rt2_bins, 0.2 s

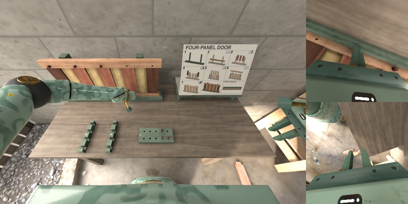R 286 -438 248, 0 0 -100, 98 -19 0, 24. L 621 142 50, 57 -16 -81, 0 98 -20, 0. Base. Head 0 51. Camera 143 0 606, 62 0 -78, 0 -100 0

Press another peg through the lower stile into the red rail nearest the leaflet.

0 128 128 128 128 128 128 199 105 122 131 123 140 133 255 128 128 128 128 128
